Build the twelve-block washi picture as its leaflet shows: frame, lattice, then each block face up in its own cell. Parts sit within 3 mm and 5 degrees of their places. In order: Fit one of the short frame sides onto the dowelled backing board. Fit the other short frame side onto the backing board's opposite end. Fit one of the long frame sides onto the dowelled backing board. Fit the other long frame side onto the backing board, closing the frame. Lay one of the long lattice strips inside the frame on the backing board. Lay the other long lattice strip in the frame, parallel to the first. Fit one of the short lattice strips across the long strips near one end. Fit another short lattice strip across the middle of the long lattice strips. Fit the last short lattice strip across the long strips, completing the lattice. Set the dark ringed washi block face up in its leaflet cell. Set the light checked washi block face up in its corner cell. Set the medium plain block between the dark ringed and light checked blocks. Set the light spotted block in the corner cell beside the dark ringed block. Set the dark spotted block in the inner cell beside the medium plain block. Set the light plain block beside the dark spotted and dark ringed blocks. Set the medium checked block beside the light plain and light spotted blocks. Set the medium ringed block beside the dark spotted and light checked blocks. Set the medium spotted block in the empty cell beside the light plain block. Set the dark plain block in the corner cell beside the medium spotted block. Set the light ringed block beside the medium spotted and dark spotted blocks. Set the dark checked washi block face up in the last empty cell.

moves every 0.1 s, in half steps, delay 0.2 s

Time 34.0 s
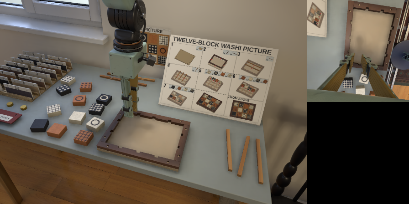C538 R480634418500600498468498405029e453456350

R476504636504502500500
R473502637
R476502636
R476502636
R476504636507502499500
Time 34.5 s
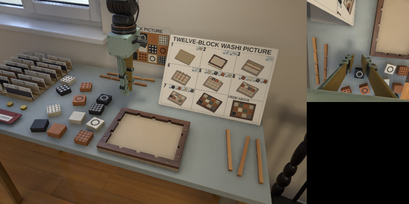C538 R473634452500600497467497406029e447473365

R475508633
R479510626
R482520607
R485524582
R492530552
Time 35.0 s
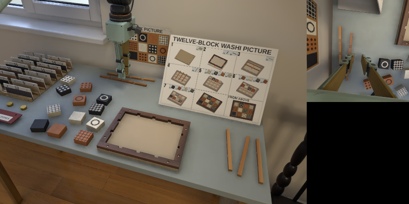C538 R467634485500600497466497406029e442498381

R497530528
R499522511
hold
hold
R502500501502502501500
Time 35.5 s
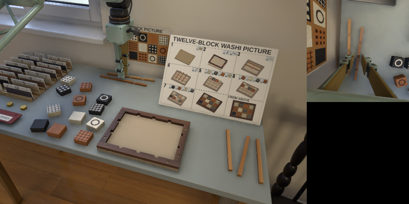C538 R465640495500600499466499406029e440515388

R502500501
hold
R498502499
R496514498500498500500
R495528497
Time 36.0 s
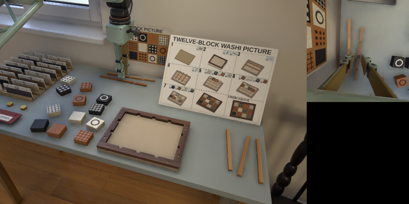C538 R465640494500600500466500406029e441513387

R495534497500498500500
R496532498
R498520499
R500510500500500500471
R500502500
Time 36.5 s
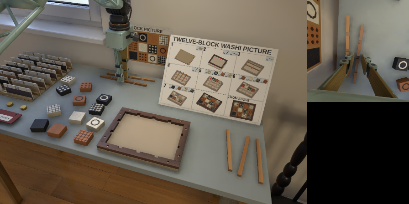C538 R464646494500600500467500406029e440516388

hold
hold
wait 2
R500498500
R500482500
R501466498
